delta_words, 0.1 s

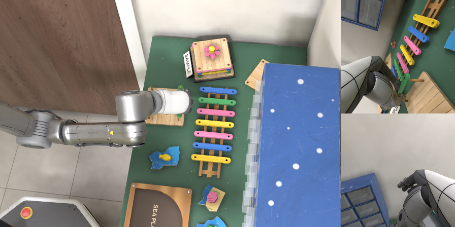R -61 951 99, 58 63 53, 76 -17 -63, 104, tips 9 -10 133, 25 112 135, 7 113 135, -11 113 131. L -67 1293 642, 4 82 57, -100 0 6, 3, tips 16 -37 135, 17 -64 136, 7 -49 68, -11 -47 61. Base. Camera 1348, -7 90 42, 100 7 0

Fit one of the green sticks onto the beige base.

R right 0 tipaway 0 L down 12 tipaway 0 close 3t502491498i501509497m500500501r500500500 B500500500
